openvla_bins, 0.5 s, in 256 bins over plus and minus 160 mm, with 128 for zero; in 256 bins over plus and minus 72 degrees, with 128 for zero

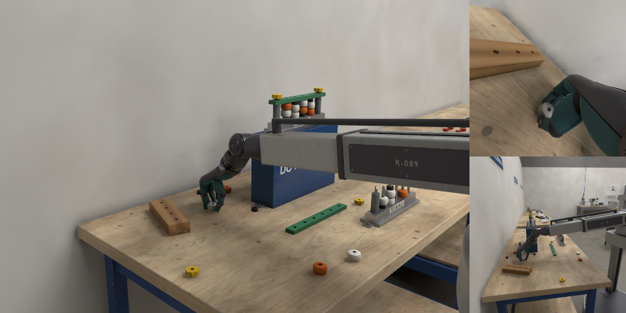R -68 147 1361, 0 96 27, -77 -17 61, 25, tips 15 27 121, 21 66 123, 4 67 123, -12 61 119, -28 62 108. Base. Camera 526, 0 -96 -27

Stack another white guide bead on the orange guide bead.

147 114 111 128 128 128 26 128 124 130 128 131 129 128 129 129 128 128 128 128 128 128 128 128 128
